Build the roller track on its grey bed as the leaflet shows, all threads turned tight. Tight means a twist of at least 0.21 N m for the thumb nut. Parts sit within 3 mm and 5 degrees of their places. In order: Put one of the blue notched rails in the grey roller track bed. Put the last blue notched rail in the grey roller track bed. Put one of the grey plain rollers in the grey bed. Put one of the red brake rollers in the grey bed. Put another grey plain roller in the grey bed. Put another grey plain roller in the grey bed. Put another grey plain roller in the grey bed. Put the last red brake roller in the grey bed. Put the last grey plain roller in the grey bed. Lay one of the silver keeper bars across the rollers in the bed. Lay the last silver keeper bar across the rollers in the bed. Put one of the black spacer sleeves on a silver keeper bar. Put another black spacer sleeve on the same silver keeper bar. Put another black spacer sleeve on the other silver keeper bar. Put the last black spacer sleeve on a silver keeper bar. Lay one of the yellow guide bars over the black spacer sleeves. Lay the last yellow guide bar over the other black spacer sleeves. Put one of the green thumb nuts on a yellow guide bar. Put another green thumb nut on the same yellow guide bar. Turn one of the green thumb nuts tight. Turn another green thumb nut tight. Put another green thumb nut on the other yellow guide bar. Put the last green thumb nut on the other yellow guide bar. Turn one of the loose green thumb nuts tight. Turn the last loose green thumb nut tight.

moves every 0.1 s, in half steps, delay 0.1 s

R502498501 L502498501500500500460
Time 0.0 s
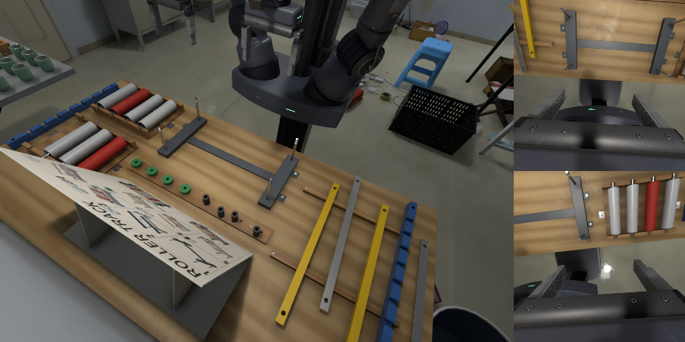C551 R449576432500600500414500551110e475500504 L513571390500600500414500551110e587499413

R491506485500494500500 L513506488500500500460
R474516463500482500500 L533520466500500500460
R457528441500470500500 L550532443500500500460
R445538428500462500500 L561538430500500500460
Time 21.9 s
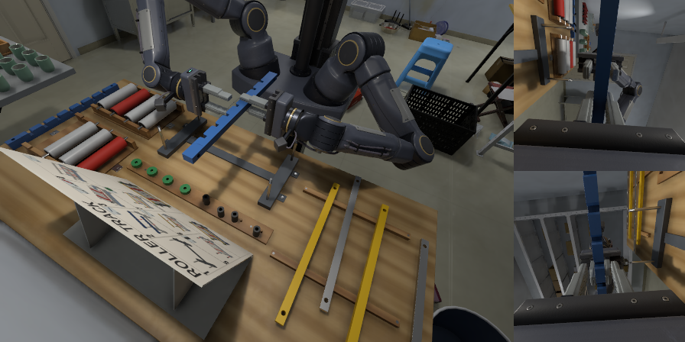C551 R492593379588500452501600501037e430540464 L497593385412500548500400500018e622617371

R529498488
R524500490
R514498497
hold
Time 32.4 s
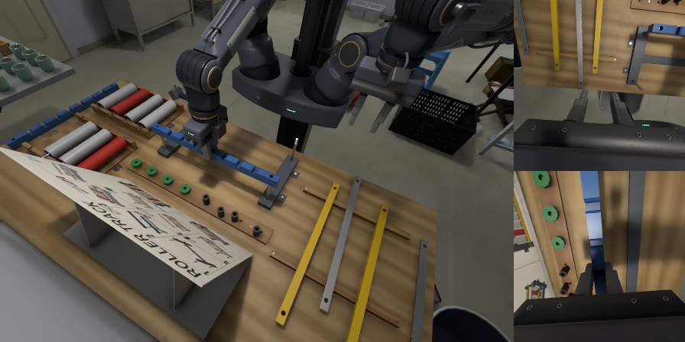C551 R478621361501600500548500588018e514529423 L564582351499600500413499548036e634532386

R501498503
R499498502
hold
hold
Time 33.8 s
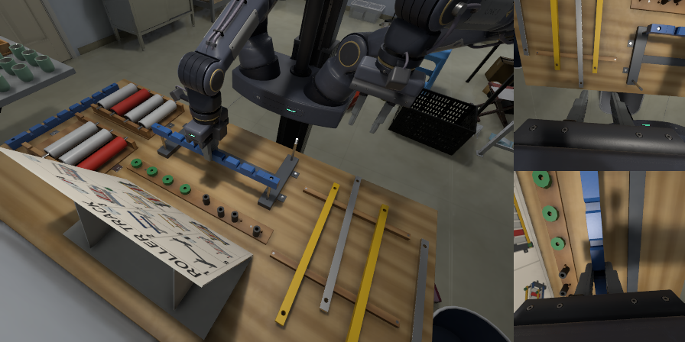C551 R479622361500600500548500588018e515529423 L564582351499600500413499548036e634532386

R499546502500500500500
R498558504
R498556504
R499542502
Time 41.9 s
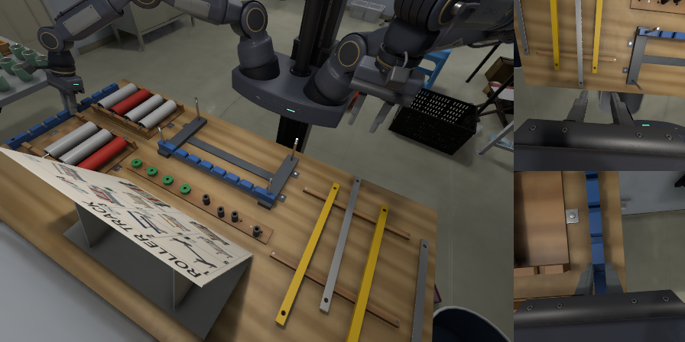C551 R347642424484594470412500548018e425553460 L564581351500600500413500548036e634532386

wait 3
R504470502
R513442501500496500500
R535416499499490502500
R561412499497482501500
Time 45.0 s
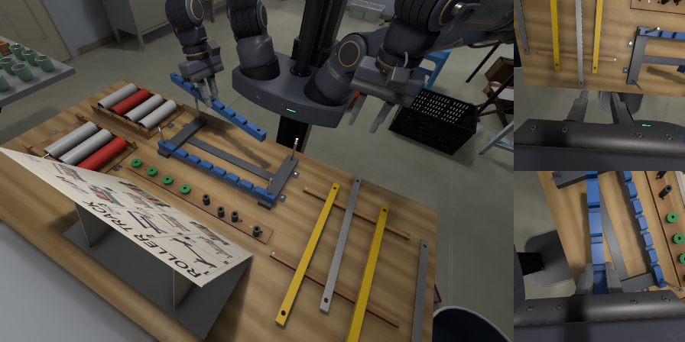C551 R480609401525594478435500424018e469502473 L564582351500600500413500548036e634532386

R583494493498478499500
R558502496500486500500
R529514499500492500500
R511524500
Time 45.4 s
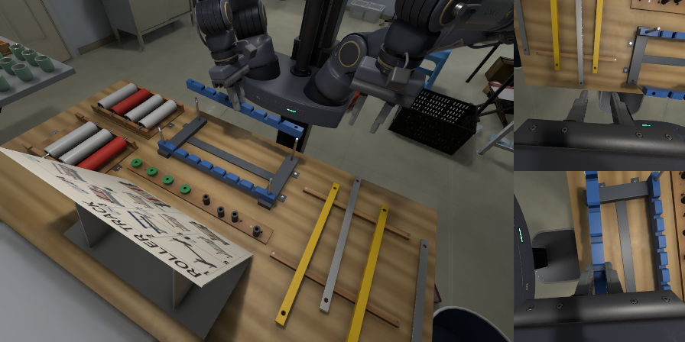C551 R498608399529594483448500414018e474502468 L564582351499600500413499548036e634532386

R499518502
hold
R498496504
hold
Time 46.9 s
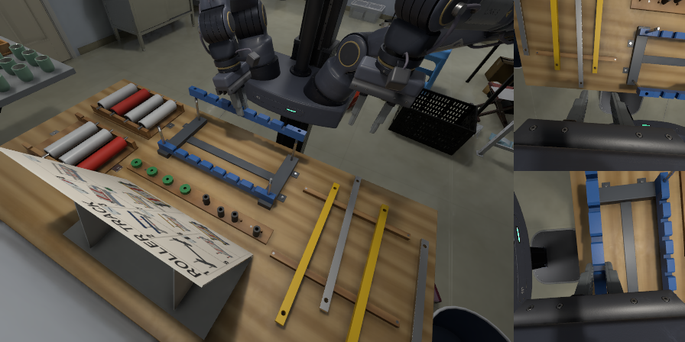C551 R499613399530594484451500413018e472503464 L564582351499600500413499548036e634532386

R501510503
R500514504
R498516504
R499516502
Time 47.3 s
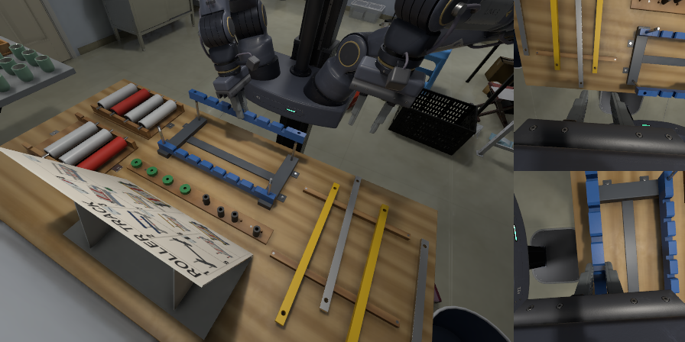C551 R499616399530594484452500412018e472504462 L564582351499600500413499548036e634532386

R499512502
R499506502
R499502502
hold
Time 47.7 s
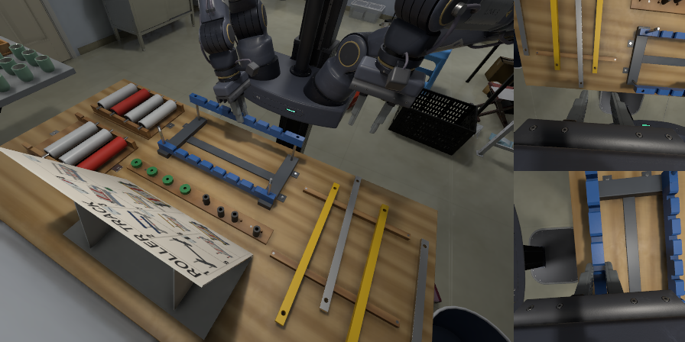C551 R499619399530594484452500412018e471506460 L564582351499600500413499548036e634532386

hold
hold
R500514504
R500536504
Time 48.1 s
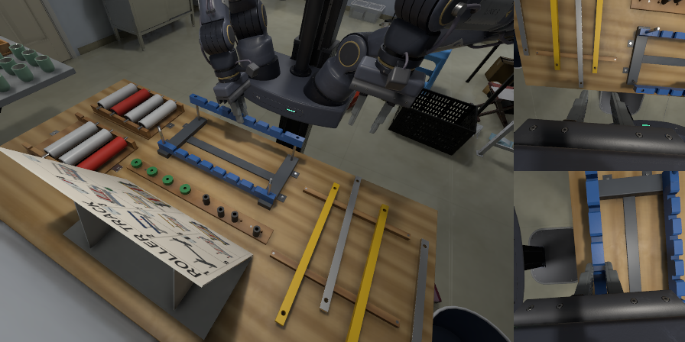C551 R499620398530594484452500412018e471506459 L564582351499600500413499548036e634532386

R499548502
R499550502
R499548502
R498542504
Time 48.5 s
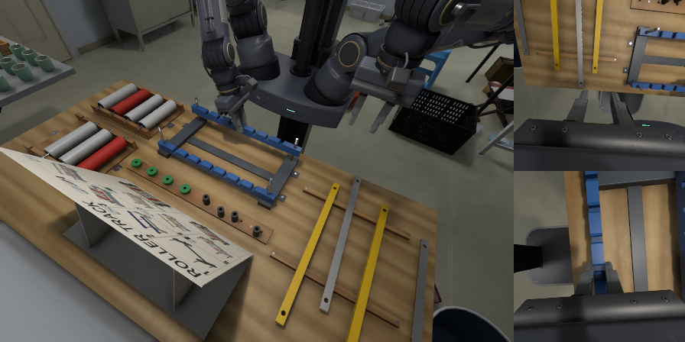C551 R499631399530594484452500412018e469510452 L564582351499600500413499548036e634532386

R498530504
R501518503
hold
R499498502
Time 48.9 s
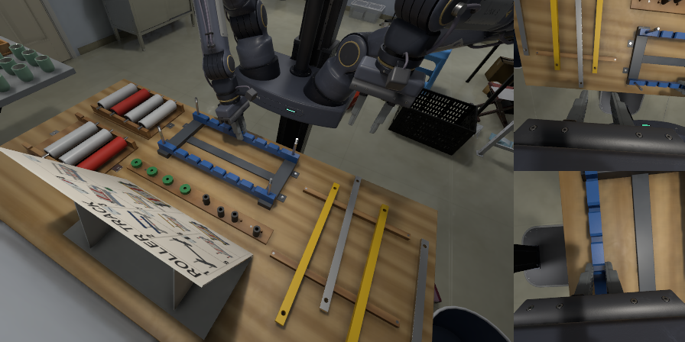C551 R499637399530594484452500412018e467515446 L564582351499600500413499548036e634532386

hold
hold
R499500502500500500514
hold
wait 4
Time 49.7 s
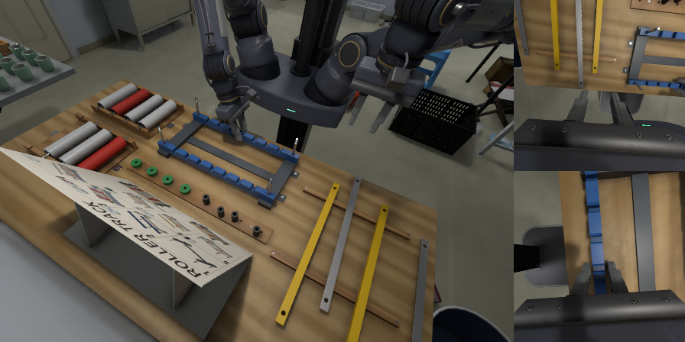C551 R499637398530594484452500412032e467515446 L564582351499600500413499548036e634532386

hold
hold
R497472503500502500517
R487446501500506500500
R456438497499516502500
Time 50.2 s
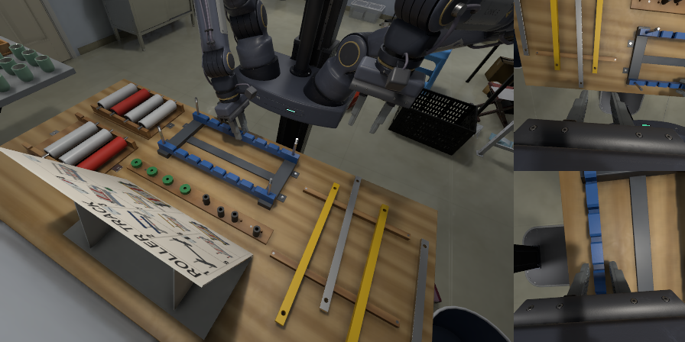C551 R499633398530594484451500413032e468513447 L564582351499600500413499548036e634532386

R425442493501528503500
R405450489501536503500
R395456487503540503500e501484535
R391462485504540502500e502490522
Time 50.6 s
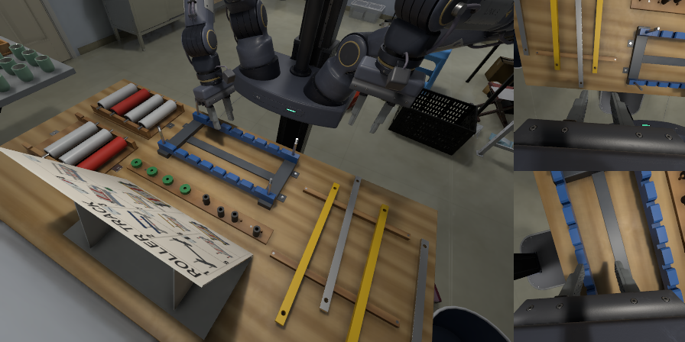C551 R482622396524595478433500426049e468507459 L564582351499600500413499548036e634532386

R394468484503540503500
R388474484503542503500
R388480482503542503500
R387486481504544502500
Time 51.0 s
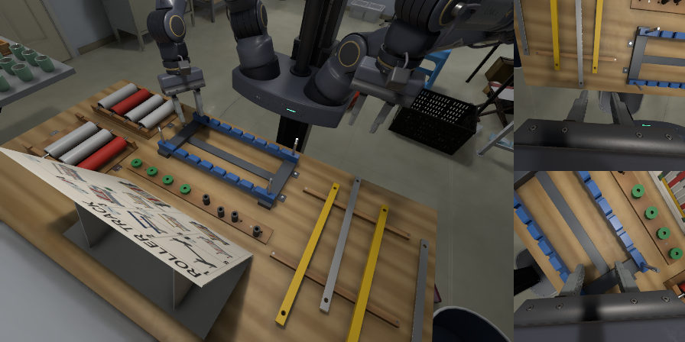C551 R458615393515596475413500450049e467506463 L564582351499600500413499548036e634532386

R388492482504544502500
R387496481504544502500
R385500481504544502500
R389506480504542502500
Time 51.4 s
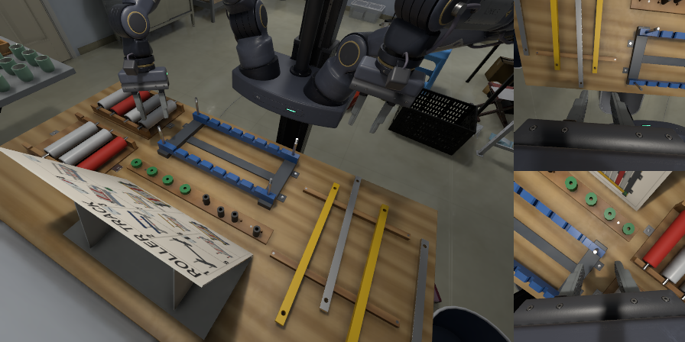C551 R433614388506596474402501481049e464510458 L564582351499600500413499548036e634532386

R391510481504544502500
R388516482504544502500
R388518482504544502500
R392522484504544502500
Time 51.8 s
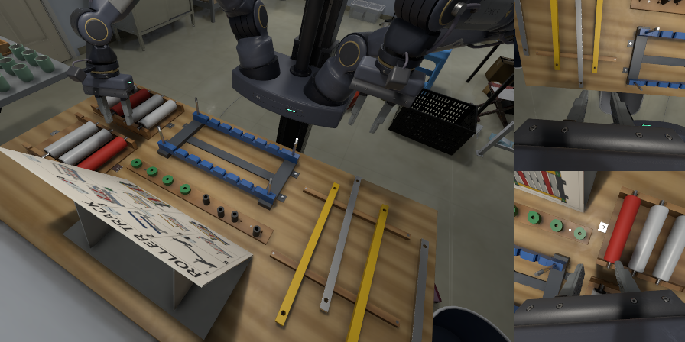C551 R409617384498597477401501513049e458519448 L564582351499600500413499548036e634532386

R394526484503544499500
R406528487503540499500
R423530492502532501500
R457532495501518503500
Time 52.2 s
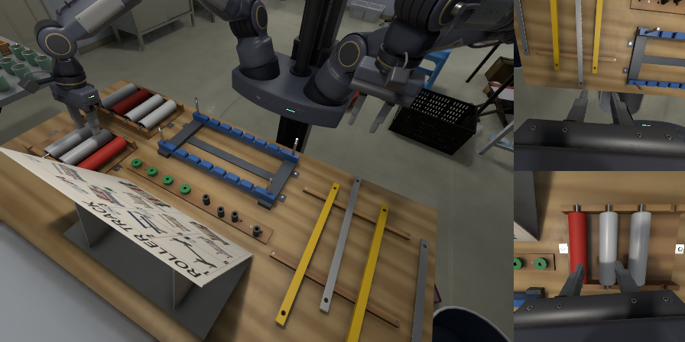C551 R388623381492598482410501543049e450534438 L564582351499600500413500548036e634532386

R483534499499508502500
R498520499
hold
hold
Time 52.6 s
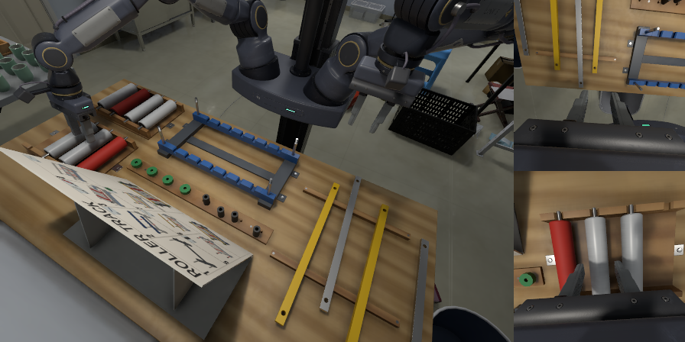C551 R384629380491598483412500548049e446542436 L564582351499600500413500548036e634532386

R501498503
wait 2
R502514501
R502528501
R502534501
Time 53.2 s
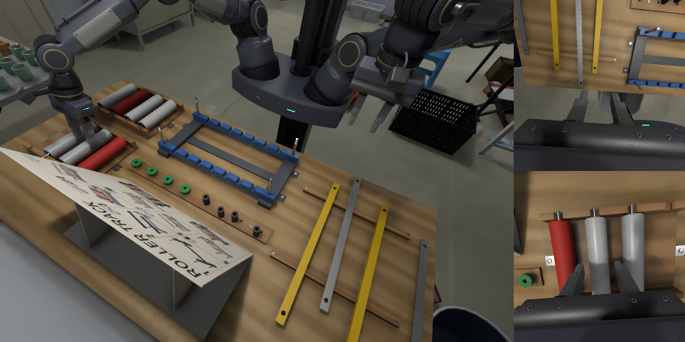C551 R384631380490598482412500548049e446542436 L564582351499600500413500548036e634532386

R502530501
R501526503
R501522503
R499510502
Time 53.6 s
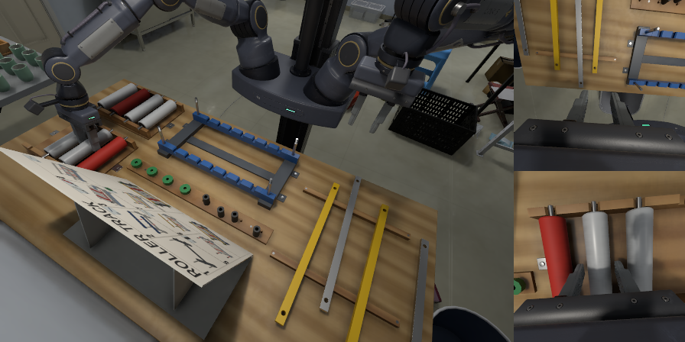C551 R384637380490598483412500548049e445545434 L564582351499600500413500548036e634532386

hold
hold
R502498501
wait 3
R502498501
hold
hold
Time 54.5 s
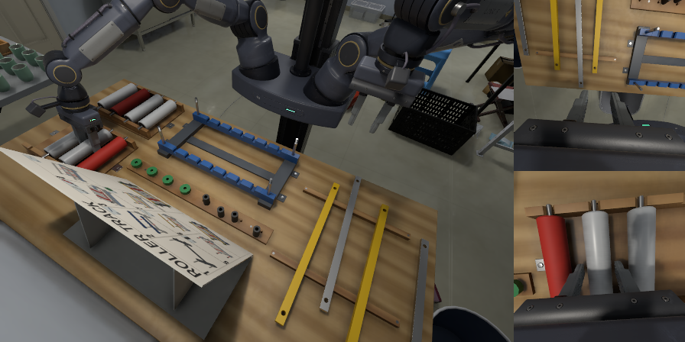C551 R384638380490598482412500548049e445546434 L564582351499600500413500548036e634532386

hold
R501498503500500500460
R501498503500500500460
R501498503500500500460
R501498503500500500460
R501498503500500500490e503506493
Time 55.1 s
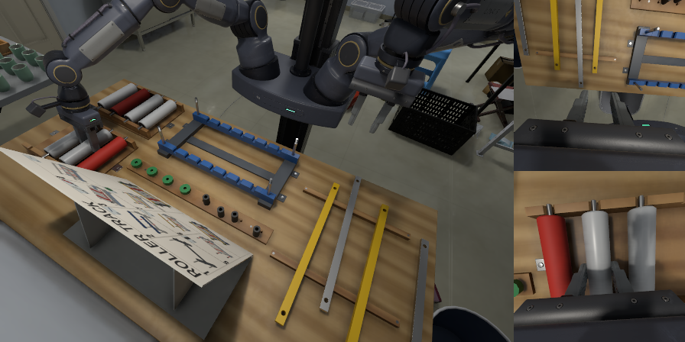C551 R384638380490598483412500548037e445546434 L564582351499600500413500548036e634532386

R501498503500500500490
R502498501500500500490
hold
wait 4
R504474502
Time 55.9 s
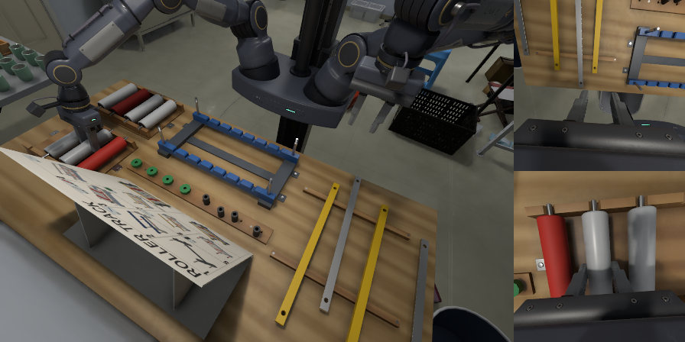C551 R384638380490598483412500548037e446546433 L564582351499600500413500548036e634532386

R515450500
R543438496
R571444495
R588446491
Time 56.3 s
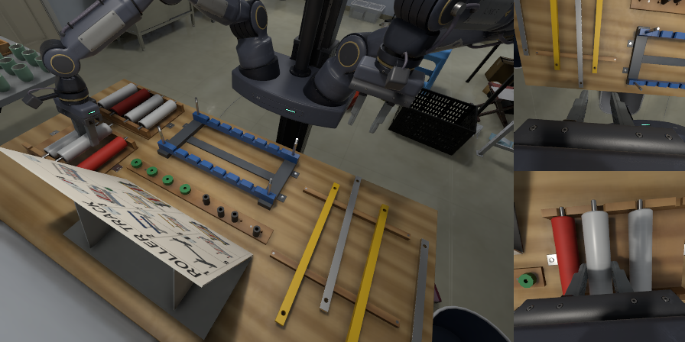C551 R388630379490598483412500548037e449540435 L564582351500600500413500548036e634532386

R594450491
R594454491
R594456491
R594456491
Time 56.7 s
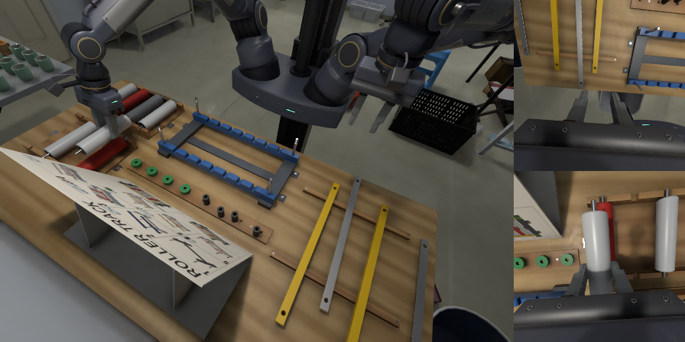C551 R408620377490598483412500548037e462525437 L564582351500600500413500548036e634532386

R599458491e565458510
R602460490
R599464491
R603468493
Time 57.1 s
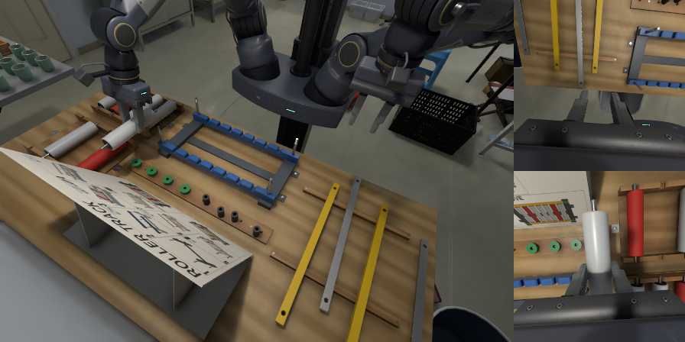C551 R429611374490598483412500548037e476515440 L564582351500600500413500548036e634532386

R601474492
R602480490
R603486493
R607492492
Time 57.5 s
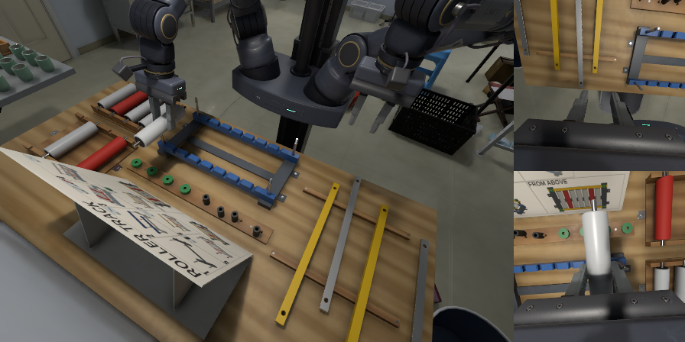C551 R451606372490598483412500548037e489510443 L564582351499600500413500548036e634532386

R603500493
R603510493e558500496
R603516493e561504493
R601520492e558508491
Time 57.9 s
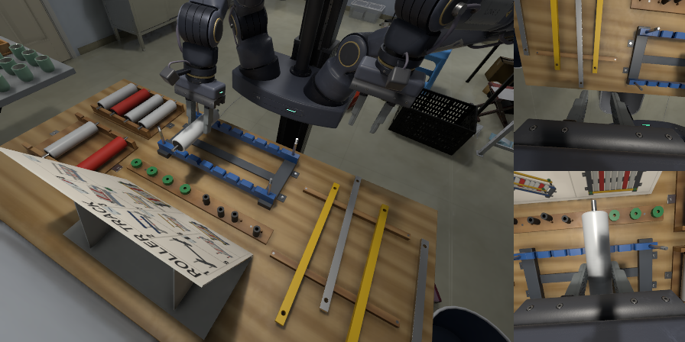C551 R474606370490598483412500548037e501508444 L564582351499600500413499548036e634532386

R600524494e556514491
R598530493e557518489
R600534494
R598536493498500499500
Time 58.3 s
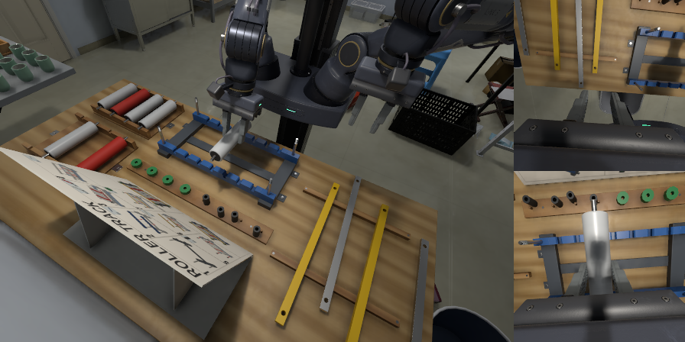C551 R496612368490598483412500548037e514511442 L564582351499600500413499548036e634532386

R594540493
R578542493
R558542496
R530536500
